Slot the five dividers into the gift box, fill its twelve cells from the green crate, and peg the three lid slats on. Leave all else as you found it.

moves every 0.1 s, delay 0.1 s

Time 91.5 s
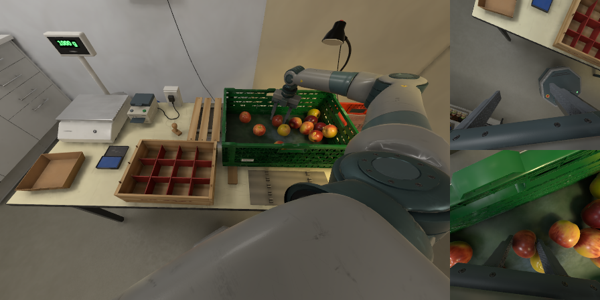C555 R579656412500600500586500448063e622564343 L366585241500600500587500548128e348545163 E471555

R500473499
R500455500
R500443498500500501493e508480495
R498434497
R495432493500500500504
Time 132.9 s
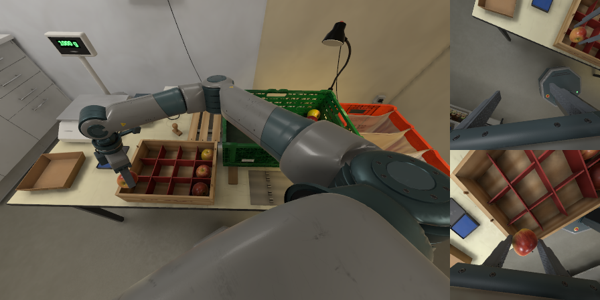C555 R407637310484598485568500427066e497571352 L367586241500600500587500548128e349545163 E471555

R501544499
R501543499
R501537499
R502531500
R501524500
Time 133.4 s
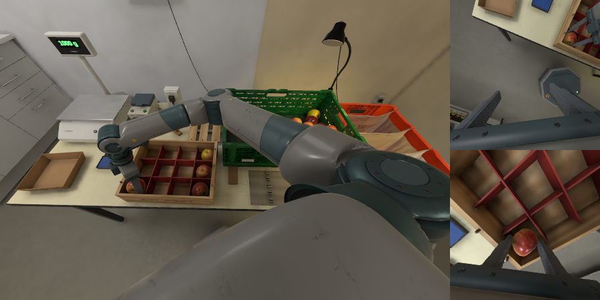C555 R407654309485598485568499427066e497581350 L367586241500600500587500548128e349545163 E471555

R501519500500500501510
R501512499500500501504
hold
hold
hold
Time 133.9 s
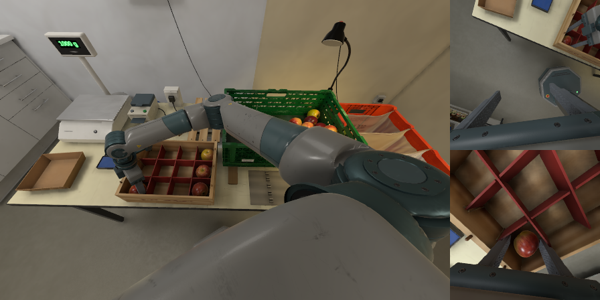C554 R407659310483597485568501427075e498585349 L366586241500600500587500548128e348546163 E471555

hold
hold
hold
hold
hold
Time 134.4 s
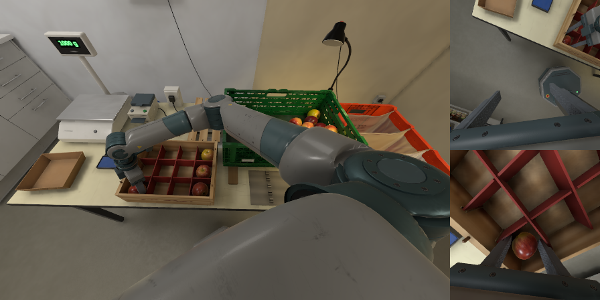C555 R407660309484597485568500427070e498585348 L367586241500600500587500549128e349545163 E471555

hold
hold
R501486500
R501472500
R501453500
R504442501
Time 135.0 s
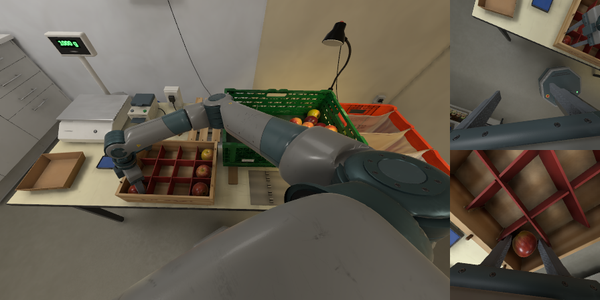C555 R407657309484597485568500427070e498583349 L367586241500600500587500548128e349545163 E471555

R514442505500502499500
R527449512500503499517
R543461520500505498500
R556472527500506498500
R563479530500506498500
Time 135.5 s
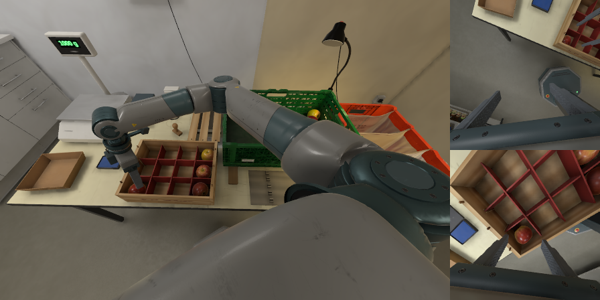C554 R414636313484598486566500425087e503572356 L367586241500600500587500549128e349545163 E471555

R566482531500507497500
R566482531500507497500
R566483531500507497500
R566483532500507497500
R567483532500507497500
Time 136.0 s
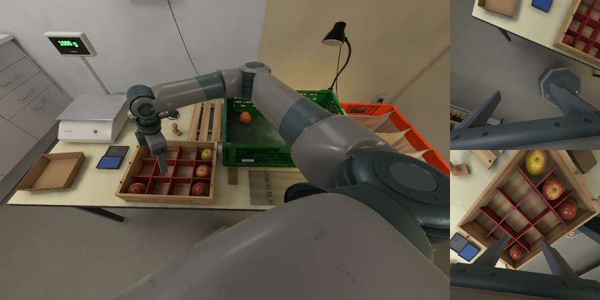C555 R439628325485598488558499419087e528567366 L366586241500600500587500548128e349546163 E471555

R567483532500507497500
R567483532500507497500e567484505
R566483532500507497500e567485501
R566483531500507497500e569484498
R566483531500507497500
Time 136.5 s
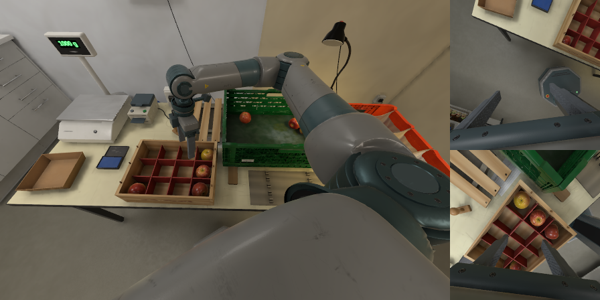C555 R465622339487599490550498413087e555561370 L366586241500600500587500549128e349546163 E471555

R567484531500508497500
R567486532500507497500
R567490532500507498500
R568494532500507498500
R568497532501507497500e562492476
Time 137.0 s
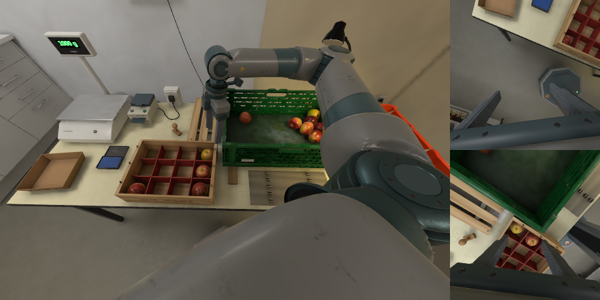C555 R491616352489599491541496409087e583556365 L366585241500600500587500548128e348546163 E471555

R568501532501508497500
R567504532501508497500
R567508532501507497500
R567510532501507497500
R567511532502507497500
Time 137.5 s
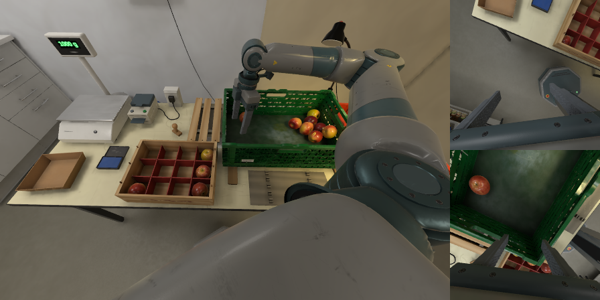C555 R518617365491599493531496405087e608555354 L366586241500600500587500548128e348546163 E471555

R567512532502507497500
R567512532502507498500
R567512532501508498500
R566511532502508497500
R566512531502507497500
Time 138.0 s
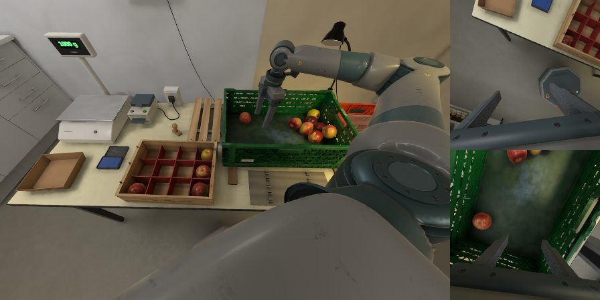C555 R545622379493600495521496402087e624554342 L366586241500600500587500548128e348546163 E471555

R566512532502507497500
R567512532502507497500
R567511532502507497500
R567511531502507497500
R567512531502507498500
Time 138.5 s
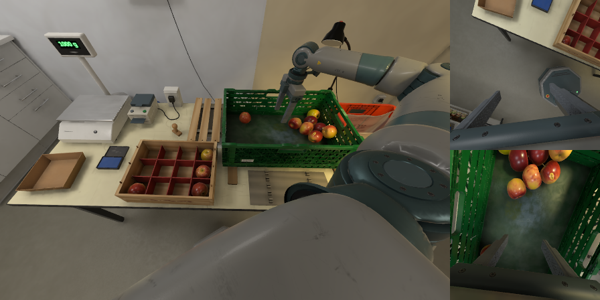C555 R572627392496600497511498401087e633553333 L366586241500600500587500548128e348546163 E471555

R565512531502508498500
R562511529502507497500
R556510526502507497500
R541511519
R526511512
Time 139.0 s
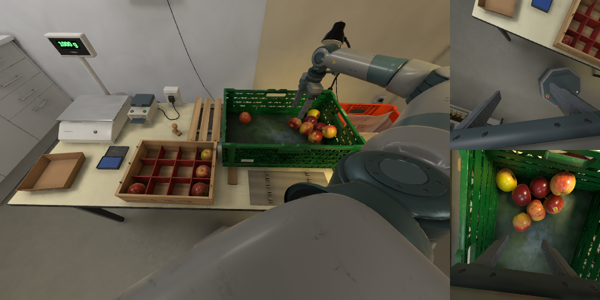C555 R597632405499600499501499400087e635553330 L366586241500600500587500548128e348546163 E471555

R512508506
hold
hold
hold
hold
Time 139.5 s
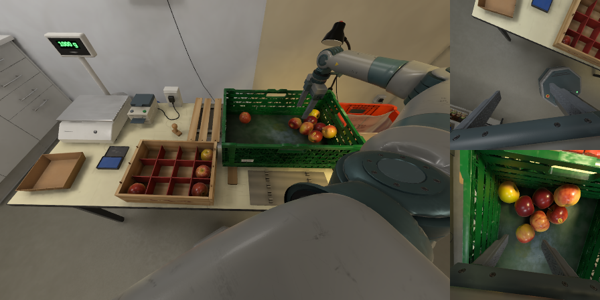C555 R604635408500600500499500400087e635554330 L366586241500600500587500549128e348546163 E471555

hold
hold
R499499498
R498499498
hold
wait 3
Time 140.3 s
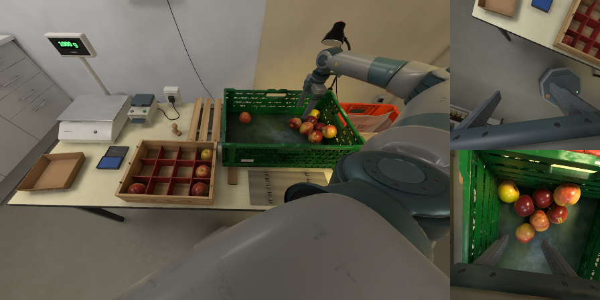C555 R603635408500600500499500400087e635554330 L366586241500600500587500548128e348546163 E471555

R500508499500500500493
R500519499e497501505
R500533498
R500541499
R501542499
R501537499
